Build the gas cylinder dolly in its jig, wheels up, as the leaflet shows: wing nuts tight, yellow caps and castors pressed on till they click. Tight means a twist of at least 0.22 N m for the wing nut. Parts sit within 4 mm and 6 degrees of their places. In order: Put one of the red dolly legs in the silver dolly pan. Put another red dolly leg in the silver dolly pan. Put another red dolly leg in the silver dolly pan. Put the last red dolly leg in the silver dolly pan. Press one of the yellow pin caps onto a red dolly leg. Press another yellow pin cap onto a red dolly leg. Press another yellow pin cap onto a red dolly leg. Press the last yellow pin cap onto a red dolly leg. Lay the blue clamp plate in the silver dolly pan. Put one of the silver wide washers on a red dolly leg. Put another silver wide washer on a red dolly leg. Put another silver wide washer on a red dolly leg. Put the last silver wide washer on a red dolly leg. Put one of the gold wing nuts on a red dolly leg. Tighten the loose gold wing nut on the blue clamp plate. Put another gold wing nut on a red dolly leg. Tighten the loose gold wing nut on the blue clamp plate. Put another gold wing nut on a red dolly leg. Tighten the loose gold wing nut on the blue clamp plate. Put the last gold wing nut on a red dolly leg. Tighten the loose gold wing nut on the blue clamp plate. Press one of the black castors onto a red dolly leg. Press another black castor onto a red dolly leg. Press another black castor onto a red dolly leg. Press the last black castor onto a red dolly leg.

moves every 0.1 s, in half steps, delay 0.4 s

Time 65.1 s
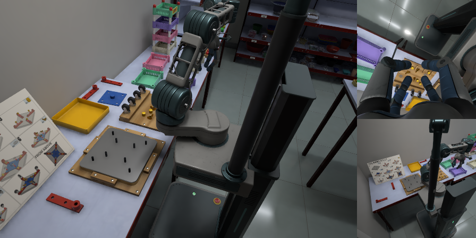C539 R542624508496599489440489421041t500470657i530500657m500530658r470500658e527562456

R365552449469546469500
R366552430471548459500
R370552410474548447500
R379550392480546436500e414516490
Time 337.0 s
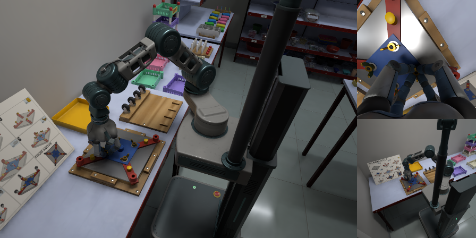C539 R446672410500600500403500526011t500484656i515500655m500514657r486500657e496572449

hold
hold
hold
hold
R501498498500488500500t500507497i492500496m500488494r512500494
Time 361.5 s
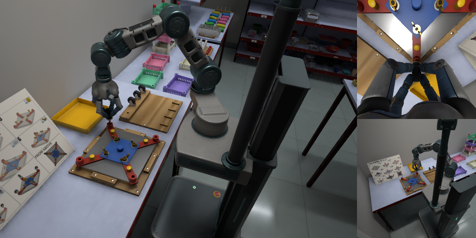C539 R441657453500600500405500532021t500480655i520500656m500520656r480500656e505563470

R500510500
R500514500
R502520501
R502522501
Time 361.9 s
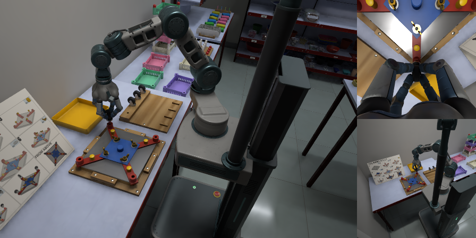C539 R441660453500600500405500531020t500480655i519500656m500519656r480500656e504564470

R502522501
R502522501
R500524500
R502530501
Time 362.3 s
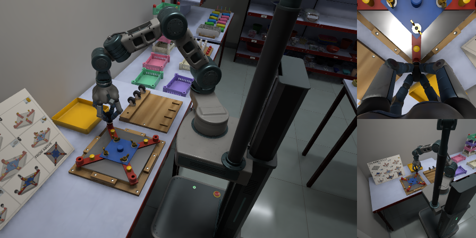C539 R441663453500600500405500531020t500480655i519500656m500519656r480500656e503565470

R501534503
R501528503
R501520503
R501510503
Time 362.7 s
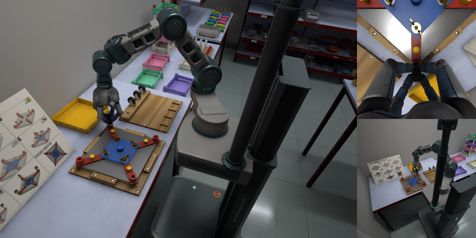C539 R441665452499600499405499532020t500480655i519500656m500519656r480500656e502565470

R501504503
R501502503
hold
hold
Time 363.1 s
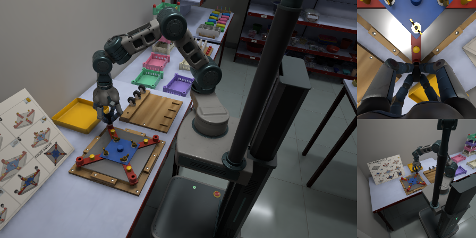C539 R441665453499600499405499531020t500480655i519500656m500519656r480500656e502565470

R500500500500500500500
hold
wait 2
Rt500519489i469500480m500469480r531500480
R499500502501500498500t500503498i494500497m500494497r506500497
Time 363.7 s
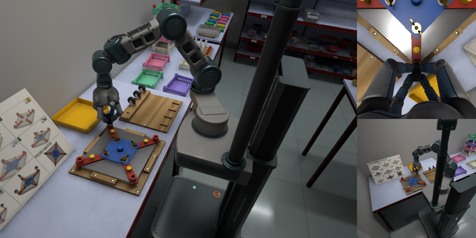C539 R441665452499600499405499531020t500480655i519500656m500519656r480500656e502565470

R501500503t500498500i502500500m500502500r498500500
Rt500497500i503500500m500504500r497500500
R501502503t500495500i507500500m500507500r494500500
Rt500492502i508500501m500509501r492500501
Rt500491502i509500501m500509501r492500501
Rt500496502i505500501m500505501r496500501
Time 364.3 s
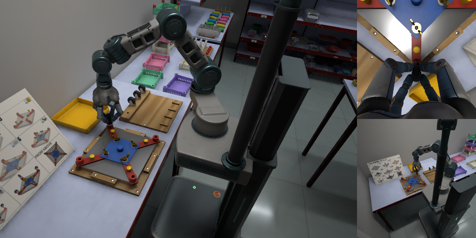C539 R441665453500600500405500531025t500478655i522500656m500521656r478500656e502565470

Rm500501501
R498498499i499500500m500499500
R500488500i499500500
R500466500
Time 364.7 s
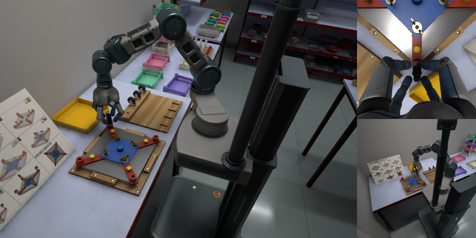C539 R441665453500600500405500532042t500469657i530500657m500531657r470500657e502565470

R502448505500504500500
R506444517500510500500
R516456541501520498500
R532480577500536496500
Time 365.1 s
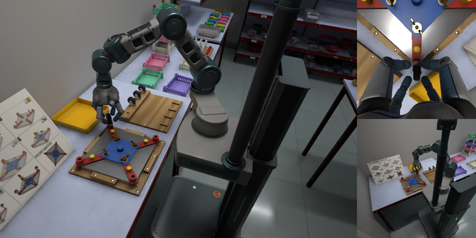C539 R441663453500600500405500531042t500470657i530500657m500531657r470500657e502565470

R544500607500550496500
R550510625500558496500
R549514627500558496500e537502547
R548514624500558494500e530504544
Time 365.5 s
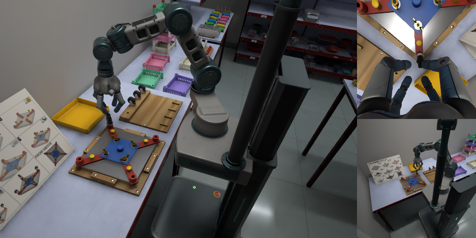C539 R443653459500600500409500541042t500470657i530500657m500530657r470500657e507561472

R546514613500552494500e525506540
R536510585501540496500
R522508554503526499500
R509504525503512499500
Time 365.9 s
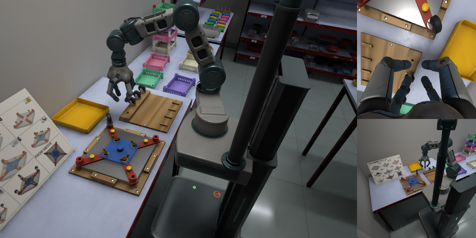C539 R453655484503600499433503574042t500470657i530500657m500530657r470500657e516560482

hold
hold
R499498497500500500500
hold
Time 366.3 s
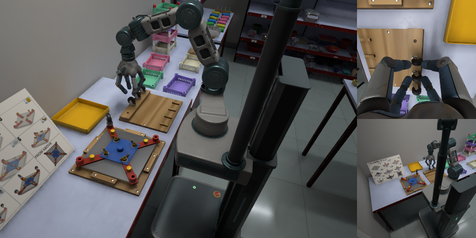C539 R459657500505600498454504589042t500470657i530500657m500530657r470500657e520560488

hold
R498518493500498500500
R496536488
R495552485
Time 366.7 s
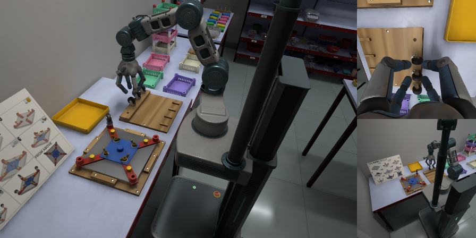C539 R459657500505600498455504589042t500470657i530500657m500530657r470500657e520560488

R497558490
R498550495
R501532498
R500514500
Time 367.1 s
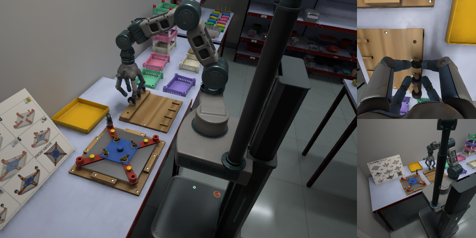C539 R459662498505600498454504589042t500470657i530500657m500530657r470500657e518561488

hold
hold
hold
R500500500
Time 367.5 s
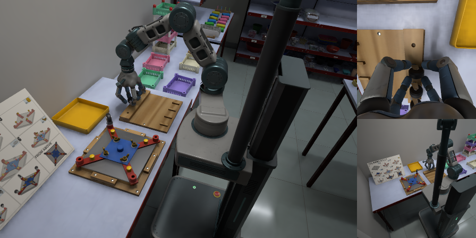C539 R459671497506600498454504589042t500470657i530500657m500530657r470500657e513564488

Rt500505500i495500500m500495500r505500500
hold
Rt500505500i495500500m500495500
Rt500505500i495500500m500495500r505500500
Rt500505500i495500500m500495500r505500500
Rt500505500i495500500m500495500r505500500
Rt500501500i499500500m500499500r501500500
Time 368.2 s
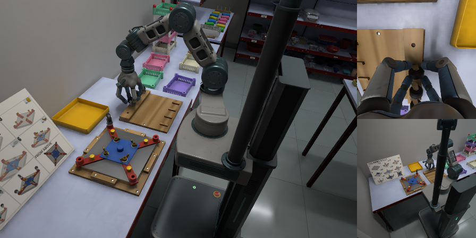C539 R459671497505600498454504589035t500473657i527500657m500527657r473500657e513564488

Rt500509495i486500493m500486493r514500493
Rt500518490i473500484m500473484r527500484
Rt500524486i465500477m500465477r535500477
R500488500t500522487i467500478
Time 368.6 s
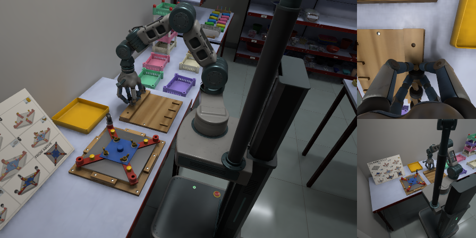C539 R459671497505600498454504589024t500479657i521500657m500522657r478500657e513564488

R500466500i468500479
R497434501
R495404502501498503500t500521488
R489394496502498505500
R483400483502496507500
R473424455502490505500
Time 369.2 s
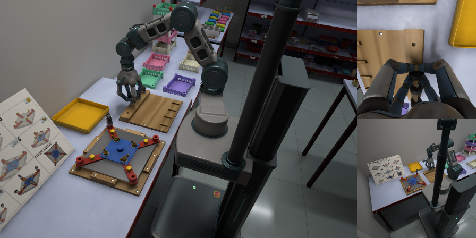C539 R459667497505600498454504589021t500480656i520500656m500521656r479500656e515563488

R466454422501482503500e492500476
R458480393502476501500
R459496381500474500500
R457504378500474500500
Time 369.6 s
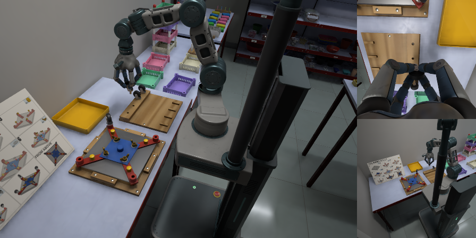C539 R456646495501600499452501587021t500480656i520500656m500521656r479500656e522557486

R457506378500474500500
R458502376499472502500
R458504376497472501500
R457504378498472499500
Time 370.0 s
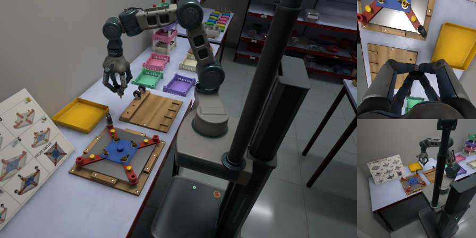C539 R448642473500600500437500578021t500480656i520500656m500521656r479500656e518557480

R459504379500474500500e438524444
R457504378499474502500e441526442
R460504377499474502500e441530436
R457504378499472502500
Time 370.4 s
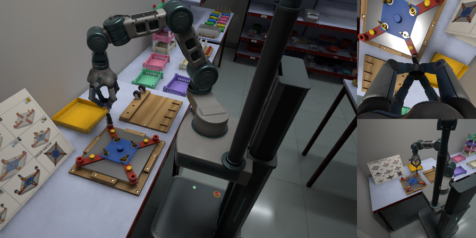C539 R439643448500600500423500564021t500480656i520500656m500521656r479500656e507559471

R457508378500472500500
R460522388500476500500
R468544406499480502500
R478556436499486502500
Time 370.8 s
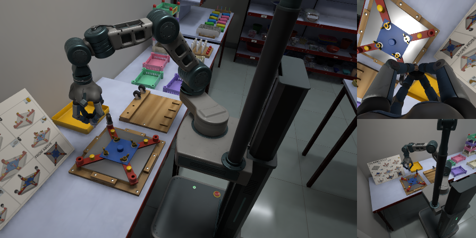C539 R431644422500600500413500549021t500480656i520500656m500521656r479500656e495564458

R490556466497492501500
R495542490
R500520500
hold
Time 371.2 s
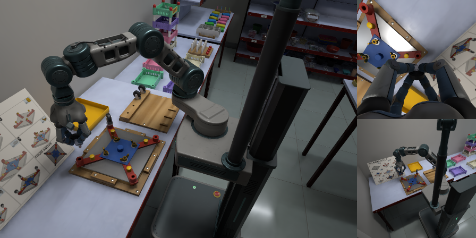C539 R423650401500600501406500533021t500480656i520500656m500520656r479500656e482571443

hold
hold
R502502501t500524485i463500473m500462472r538500473
R503506499t500530479i456500463m500455462r545500463
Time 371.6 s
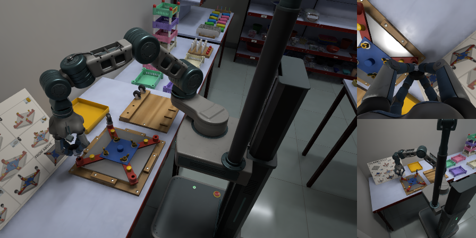C539 R422657398500600500405500531021t500480656i520500656m500520656r479500656e479575439

R503510499t500531479i455500462m500454461r546500462
R502512501t500531479r546500461
R502512501i455500462m500454461
R500510500
R500514500
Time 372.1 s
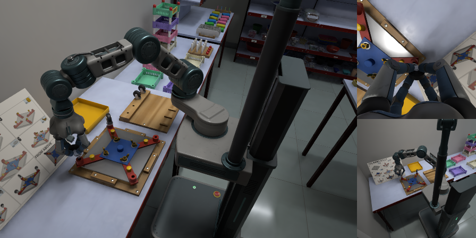C539 R423658398500600500405500531021t500481656i519500656m500520656r480500656e479575439

R500520500e496516499
R500524500
R500522500
R500522500
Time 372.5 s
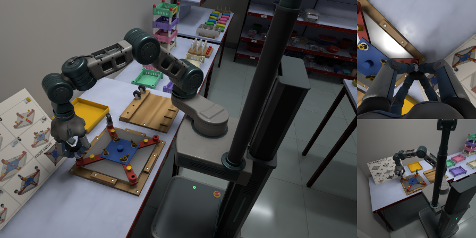C539 R423660398500600500405500532020t500481656i519500656m500520656r480500656e479576439

R500524500
R500532500
R500536500
R502530501
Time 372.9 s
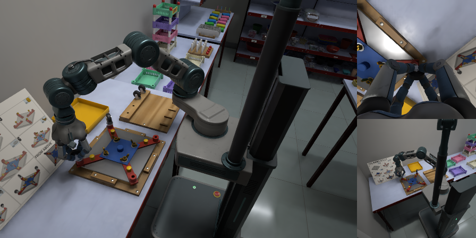C539 R423664398500600500405500531020t500481655i519500656m500520656r480500656e479578439

R500520500
R500510500
R500504500
R500502500
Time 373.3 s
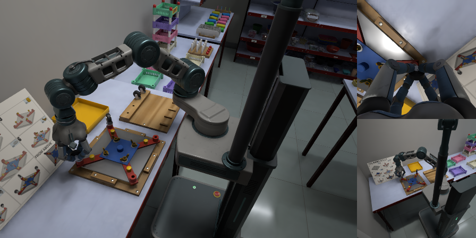C539 R423665398499600499405499532020t500481655i519500656m500520656r480500656e478578439

hold
hold
Rt500517491i474500484m500473484r526500484
R500500500t500499500i500500499m500499500r501500500
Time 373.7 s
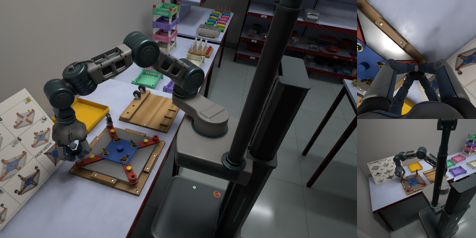C539 R423665398500600500405500531020t500481655i519500656m500520656r480500656e479578439

Rt500498500i502500500m500502500r498500500
R500496500t500496500i504500500m500504500r496500500
R500478500t500494500i507500500m500507500r494500500
R502456501t500492501i508500501m500508501r492500501
R505442510t500493501i507500501m500507501r493500501
R508446524500504500500t500496501i504500501m500503501r496500501
R519462557501510498500
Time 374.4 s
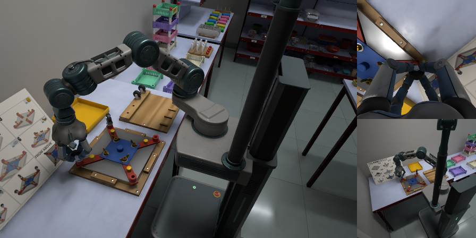C539 R423664398500600500405500531026t500478656i522500656m500523656r477500656e479578439

R532480588501516498500
R541492610501522498500
R543498620501524498500e557474574
R543502622501524498500e558478570
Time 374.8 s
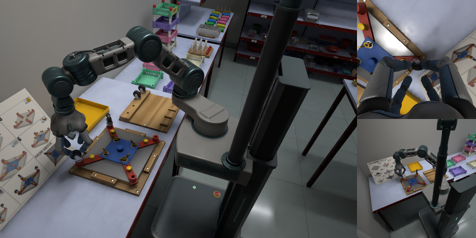C539 R424654400500600499405500532042t500470657i530500657m500530657r470500657e481573441

R543502622499522497500e557478568
R544502623499522497500e559482564
R544502623501524498500e553480557
R544504623501524498500e554482553
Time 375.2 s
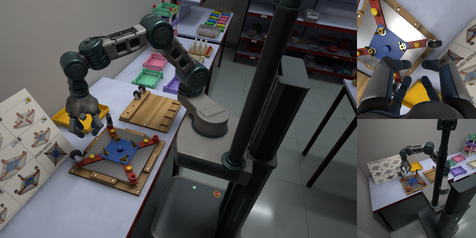C539 R431652421500600500411500545042t500469657i531500657m500530658r469500658e491567455

R541502621501524498500
R543500622501524498500
R544502623501524498500
R543502622501522496500
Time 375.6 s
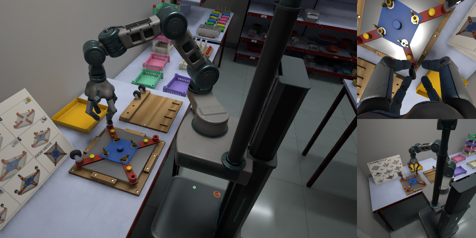C539 R440652446501600499420501560042t500469657i531500657m500530658r469500658e504563468

R543502622501522496500
R543502622501524498500
R543504622501524498500e534506539
R542506617501522498500
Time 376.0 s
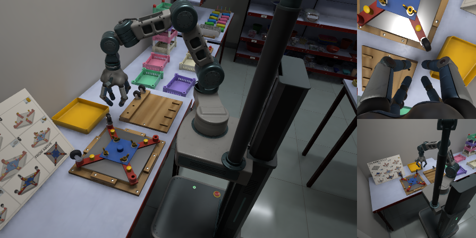C539 R449653472502600499431502572042t500469657i531500657m500530658r469500658e514560478

R539510608501520496500
R531516579501516496500
R522522549501510496500
R511516521501504498500
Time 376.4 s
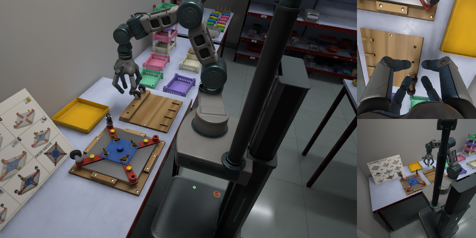C539 R457653497503600498444503583042t500469657i531500657m500530658r469500658e521559487

hold
hold
hold
hold
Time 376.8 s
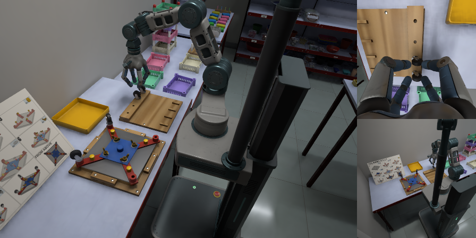C539 R464656514505600498454504589042t500469657i531500657m500530658r469500658e523561493

hold
hold
hold
R497518492
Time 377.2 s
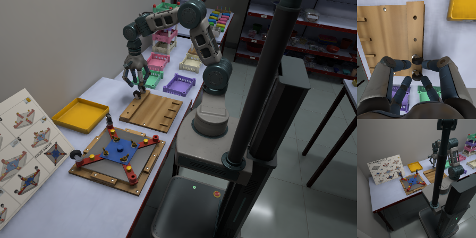C539 R465657515505600498454504589042t500469657i531500657m500530658r469500658e522561494

R494536487500498500500
R494554487
R497560490
R500550496
R501532498
R500514500
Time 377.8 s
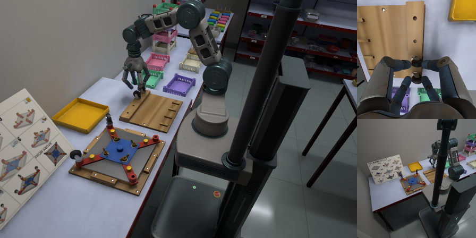C539 R464661514506600498454504589042t500469657i531500657m500530658r469500658e521562493

hold
R500500500
hold
hold
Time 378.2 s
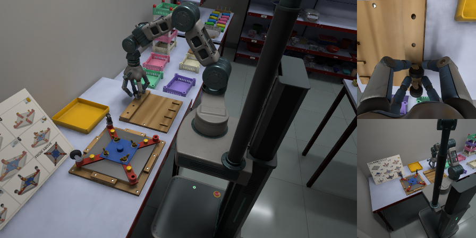C539 R464671513506600498454504588042t500469657i531500657m500530658r469500658e517565494

Rt500504500i496500500m500494500r505500500
hold
Rt500504500i495500500r505500500
Rt500504500i495500500m500494500r505500500
Rt500504500i495500500m500494500r505500500
Rt500504500i495500500m500494500r505500500
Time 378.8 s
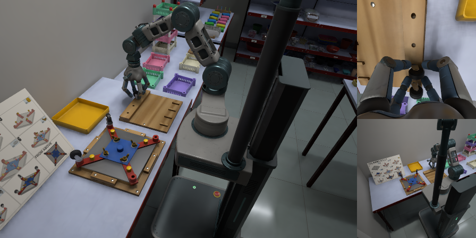C539 R464671513505600498454504588041t500470657i530500657m500530658r470500658e517565494

Rt500504500i501500500m500499499r505500500
Rt500503498i494500497m500492496r506500497
Rt500512494i479500490m500478489r520500490
Rt500520488i467500480m500467479r531500480
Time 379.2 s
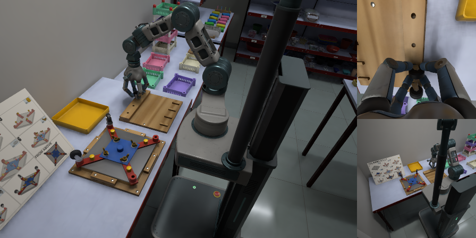C539 R464671513505600498454504588029t500475657i524500657m500523658r476500658e517565494

R500488500t500522487i465500477m500465476r534500477
R500464500i466500478
R499442497t500520489m500466477r533500478
R497430497501498503500
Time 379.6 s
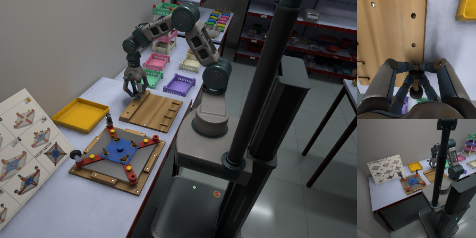C539 R464671513506600498454504588024t500478657i523500657m500520657r479500657e517565494

R498440478501488503500
R502462445499470502500
R506482408497454501500e526488465
R511490384497442501500
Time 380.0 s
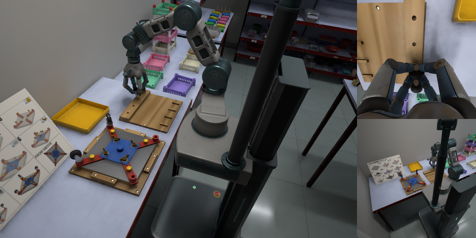C539 R464665512505600498453504588021t500479655i521500656m500519657r480500656e519563493

R514492372497436501500
R512494370497434501500
R512494370497434501500
R514492370497434501500
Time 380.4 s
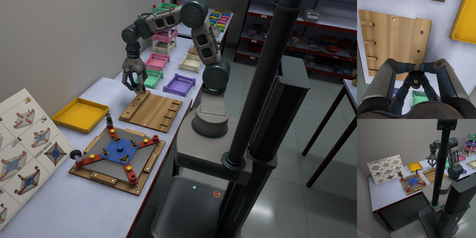C539 R464656502504600499437503578021t500479655i521500656m500519657r480500656e525559488

R515492368497434501500
R513494368497436501500
R512494370497436501500
R512492370497434501500e480504462
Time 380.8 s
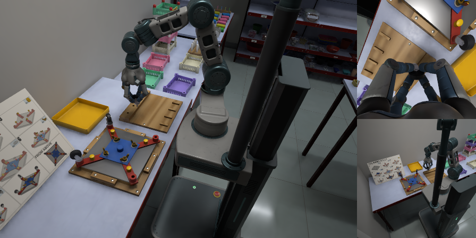C539 R467655476503600500409503541021t500479655i521500656m500519657r480500656e529555480

R512492370497434501500e476508458
R514494370499434502500
R512494370499434502500
R512494370498434499500
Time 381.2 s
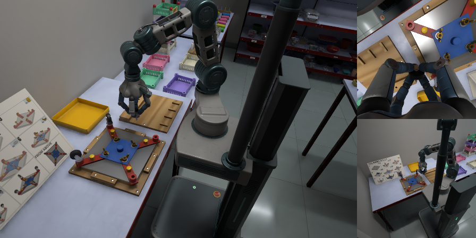C539 R470653448502600500400502496021t500479655i521500656m500519657r480500656e528554473

R514492370498436499500
R512492370499436502500
R514498372499436502500
R513510378499438502500e464528422
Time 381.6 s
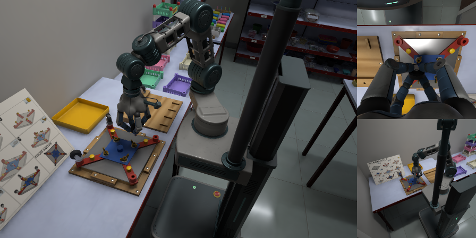C539 R472652421501600500414501450021t500479655i521500656m500519657r480500656e522555464

R510524403499452502500
R506536440497470501500
R502532473497486501500
hold
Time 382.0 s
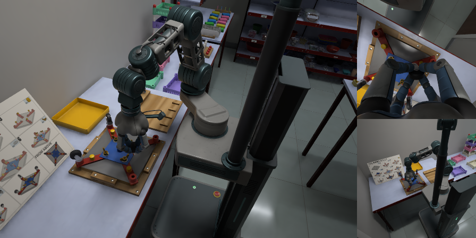C539 R476651394500600500446501416021t500479655i521500656m500519657r480500656e512558450

R500504500
Rt500519490m501466477
hold
hold
